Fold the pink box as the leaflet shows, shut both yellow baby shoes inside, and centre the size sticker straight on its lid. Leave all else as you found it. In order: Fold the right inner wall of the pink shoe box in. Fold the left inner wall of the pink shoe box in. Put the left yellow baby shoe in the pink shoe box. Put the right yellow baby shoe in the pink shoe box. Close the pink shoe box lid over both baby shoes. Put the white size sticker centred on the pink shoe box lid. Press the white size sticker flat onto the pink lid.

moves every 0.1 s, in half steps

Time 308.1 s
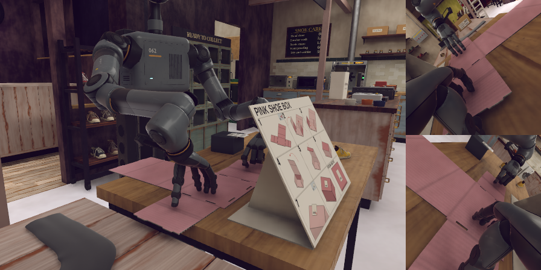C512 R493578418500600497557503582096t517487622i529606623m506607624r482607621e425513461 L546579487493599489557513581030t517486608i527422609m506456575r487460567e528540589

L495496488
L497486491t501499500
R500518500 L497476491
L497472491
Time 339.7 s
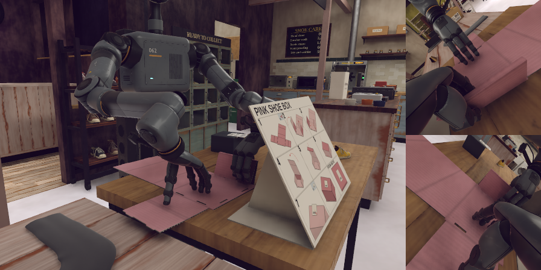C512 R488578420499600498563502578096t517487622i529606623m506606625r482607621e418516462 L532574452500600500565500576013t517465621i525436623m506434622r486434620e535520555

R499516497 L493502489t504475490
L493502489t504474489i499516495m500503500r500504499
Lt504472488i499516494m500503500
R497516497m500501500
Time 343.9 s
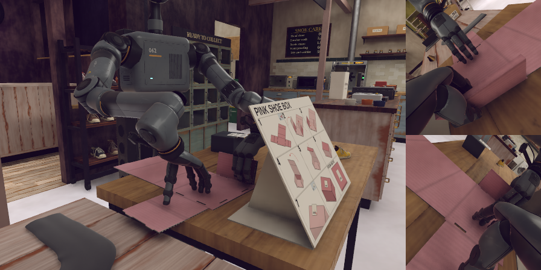C512 R488578420499600497563502578096t517487622i529606623m506606625r482607621e417516462 L533574451502600502566497575010t516465624i525441624m506436624r486437620e534518553

L496502492
Lt501493498i500502500m500501500
Rm500501500 Lt501501500i500500501m500504501r500503500
L498502493500502500500
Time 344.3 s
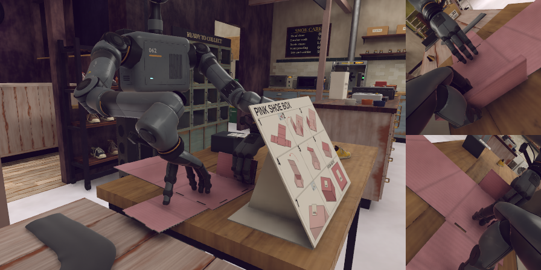C512 R488578420499600497563503578096t517487622i529606623m506607625r482607621e417516462 L532575451503600502566497575010t516466624i525441624m506437624r486436621e534518553

L496500492508502494500t501502500i500499500
L496500492519500485500
L494500492523500480500r500501500
R501516498 L496500492526500479500t500499500
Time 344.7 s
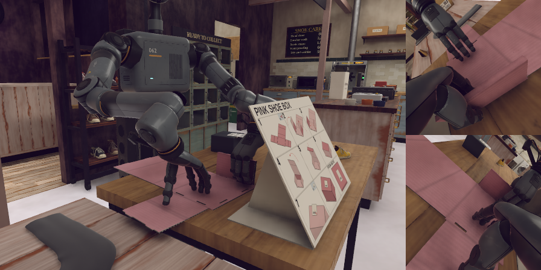C512 R488578419499600497563503577096t517487622i529606623m506608624r482607621e417516462 L532575451511598513565483574012t517468624i525440624m506440625r486439621e532514547

L497500491526500477500
L495500490526502477500
L493502489524502478500t499498499m500500499e448446441
L494504492521500481500e429440435
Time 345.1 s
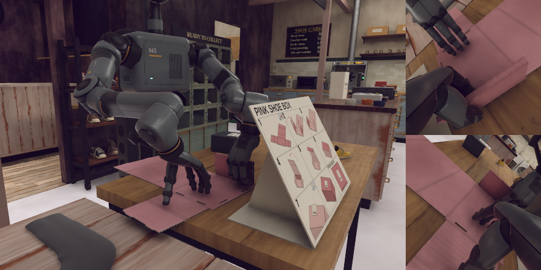C512 R488578419499600497563503578096t517487622i529606623m506608624r482607621e417516462 L531574450527591530561459568012t517469624i525440624m506439625r486439621e523505536

L498502493514500488500m500500499e434450456
L499502496506500494500
Rm500500502 Lt500497500
L501502498m500501500
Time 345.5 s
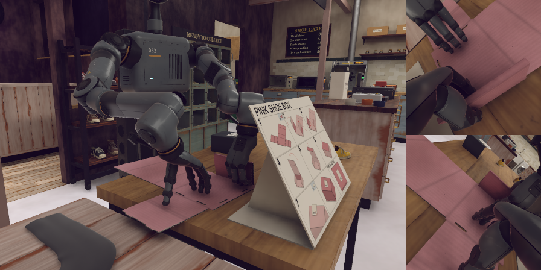C512 R488578419499600497563503578096t517487622i529606623m506607624r482607621e417516462 L531574450532588536558452566012t517468623i525440624m506439624r486439621e516499530

hold
hold
R501494498 L501504498493500508500m500502500
R500472500 L504502501484500516500i500500501
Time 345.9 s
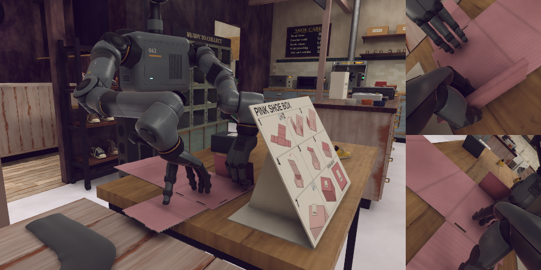C512 R488577419499600497563503577096t517487622i529606623m506607626r482607621e417516462 L531574449530589534559455567011t517467623i525440624m506439624r486439621e520501533

R502452501m500500499 L508500507479500519500t500498500m500501500
R497444501 L507496511477500520500
R463462498499504502500 L491496514482506515500t500500501
R432488495499508502500 L475498513492512506500t500501500
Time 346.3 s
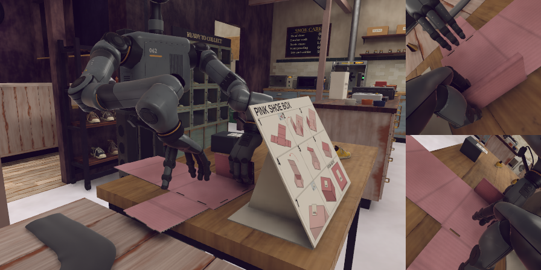C512 R488568419497600496564505577096t517487622i529606623m506607625r482607621e412515461 L532574451519596521564472571009t517466623i525439625m506440625r486439621e532510544

R447502494 L477500507i500500499
R480502496 L489500501
Lm500499500
R506500502 L506502502
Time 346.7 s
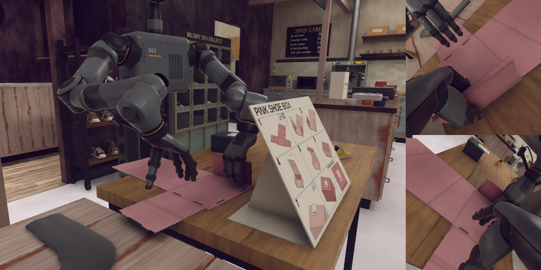C512 R478568418496600496566506575096t517487622i529606623m506607625r482607621e406515462 L528574451519597518568474569010t516467623i525439624m506440624r486439621e533511546

hold
hold
hold
R461502498500504500500 L500498500497494503500t500495500i500504500m500505500r500506500
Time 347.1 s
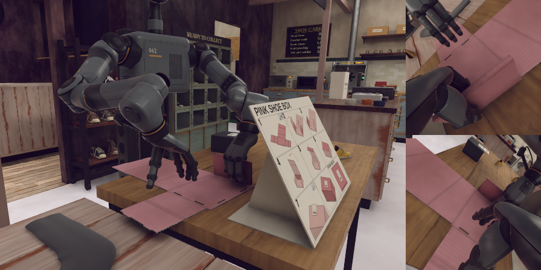C512 R479568419496600496566506575096t517487622i529606623m506607625r482607621e406515462 L528574452519597518568474569011t516467623i525439624m506439625r486439621e533511546

R422502496499510502500 L502498501494488506500
R401502493497512501500 L501498503491490510500i500505500m500505500r501506500
R401502493497512501500 L499498504488496511500t501501500i500505500m500499500r500500499
R404506492499512504500 L503498503486500512500t501498499i500502500m500501499r500502499
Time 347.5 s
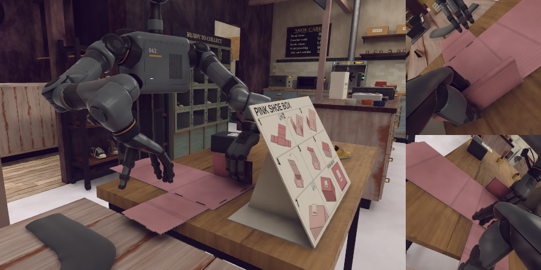C512 R460568417495600494572508569096t517487622i529606623m506607625r482607621e390515466 L528574452511599513565483574006t516466624i524443625m506443625r487444622e535514550

R406506493499512504500 L501498503483502513500t501487496i500505498m500504498r500503499
R406504493499512502500 L488500511489508509500t502477492i499509496m500507498r500503499
R403502494499512502500 L469500517497514503500t503472489i499513494m500508497r500504498
R403504494499512502500 L460498519500518500500i499514494r500504498
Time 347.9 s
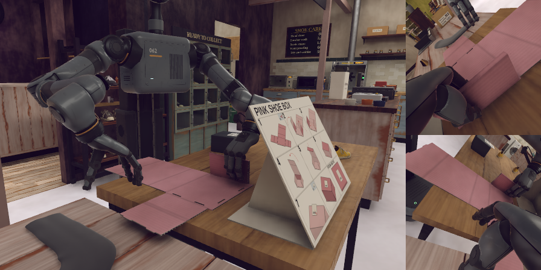C512 R442569416493600494577509563096t517487622i529606623m506607625r482607621e375513472 L527574453505600505569493572003t517463624i524443625m506444625r487445621e537518555

R404506492499512504500 L458500520500520500500i499516493m500508496
R406504493499512504500 L460500521500520500500r500502499
R406504493499512502500 L462500519502520501500
R406504493499512502500 L460500519502520501500
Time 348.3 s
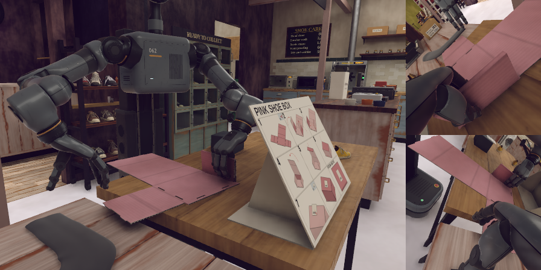C512 R418570414491599494583511555096t517487622i529606623m506607625r482607621e365509478 L517574458506600504580493560003t517463624i524443625m506444624r487445620e537520557

R406504493499512504500 L458500520500518500500
R404504492499512504500 L460500521500518500500
R411504495499510504500 L465498518499518502500
R444502497499506502500 L477498512499512502500
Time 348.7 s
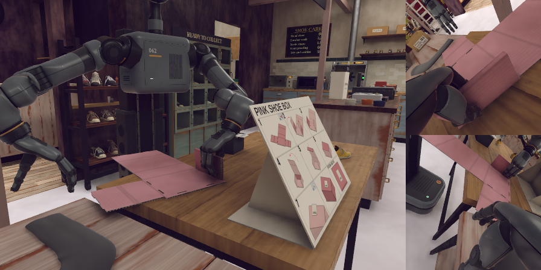C512 R400570413488599494587513548096t517487622i529606623m506607625r482607621e358506483 L509574462507600503586492550003t517463624i524443625m506444624r487445620e536521558

L492500504
R500500500
hold
hold
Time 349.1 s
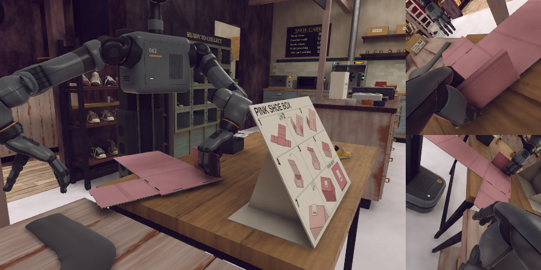C512 R395571413488599494587514546096t517487622i529606623m506607625r482607621e357506484 L508574462506600503588493547003t516463624i524443625m506444624r487445620e536522558

hold
L497498501
L497496501
hold
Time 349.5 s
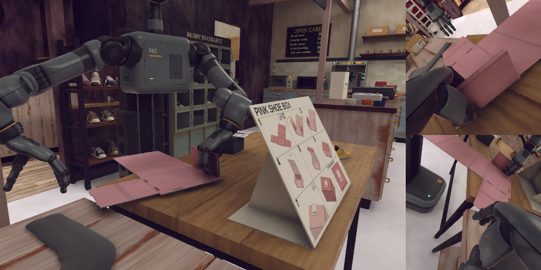C512 R395571413488599494587514547096t517487622i529606623m506607625r482607621e357506484 L507573463506600503588493547003t516463624i524443625m506444624r487445620e536522558

hold
hold
Rt509505502i500504498m500501500
Rt540529501i502515493m500510498r500505499
Rt559560486i503524486m500522495r499515494
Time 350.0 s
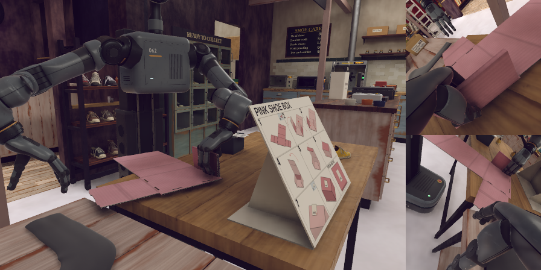C512 R395571413488599494587514547096t530494624i529609622m506610625r482608621e357506484 L507573463506600503588493547003t516463624i524443625m506444624r487445620e536522558

Rt549584466i503530479m500533487r498523488
Rt508588453i503526477m500534479r497526484
Rt481563463i502515485m500522483
Rm500512489r499510492
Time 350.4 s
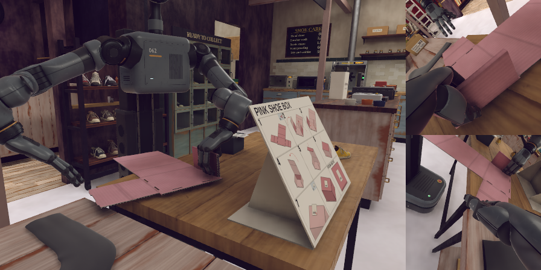C512 R395571413488599494587514546031t567597576i533639601m506650604r479638604e357506484 L507573463506600503588493547003t516463624i524443625m506444624r487445620e536522558

Rt486511495r499506494
Rr499505495
R511512491500496500500r500504495 L501500503
R526526477500488500500r500502497 L504502508
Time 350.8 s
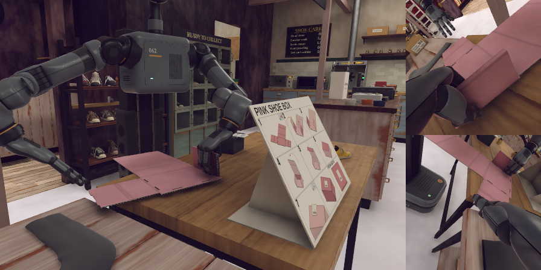C512 R397572412488599494586514549027t559603574i533639601m506653602r478643599e359506483 L507573463506600503588493547003t516463624i524443625m506444624r487445620e536522558

R535534471500486500500r500502497 L507504511
R532534473500486500500r500503497 L510504509
R522532484 L509502511
R513530494499496497500r500503497 L507500511
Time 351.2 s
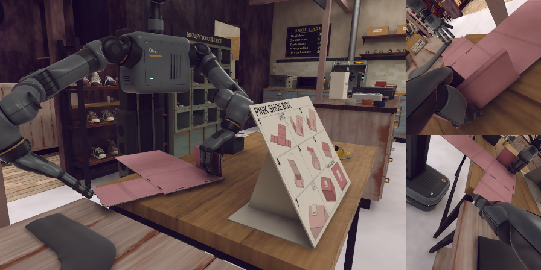C512 R403580407489599493582513556027t559603574i533639601m506653602r478644597e368510476 L509574465506600503588493547003t516463624i524443625m506444624r487445620e537523561

R506530500501498496500r500502497 L503500509
R504528501501500496500
R504520501501500496500
Rr500501498
